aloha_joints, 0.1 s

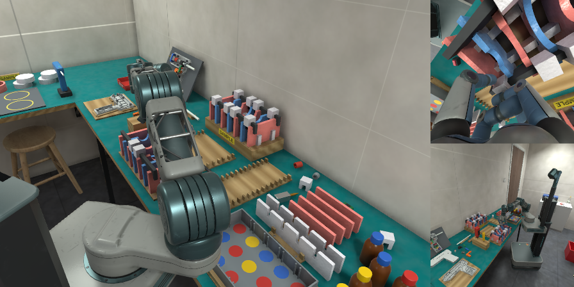R joints 75 -124 53 56 47 76 26, 477 110 116, 3 -24 -97, 92 -38 12, 37, tips 0 -28 157, -14 0 132, 0 28 160, 23 0 97. Torso joints 532. Base. Camera -269 -391 699, 76 38 -53, 45 -89 1
[1.316, -2.162, 0.931, 0.969, 0.821, 1.325, 0.456, 0.23, 0.000, -0.028, 0.157, -0.014, 0.000, 0.132, 0.000, 0.028, 0.160, 0.023, 0.000, 0.097, 0.532, 0.000, 0.000, 0.000]

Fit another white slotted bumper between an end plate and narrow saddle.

[1.316, -2.162, 0.931, 0.969, 0.821, 1.325, 0.456, 0.25, 0.000, -0.030, 0.157, -0.016, 0.000, 0.129, 0.000, 0.028, 0.159, 0.023, 0.000, 0.098, 0.532, 0.000, 0.000, 0.000]
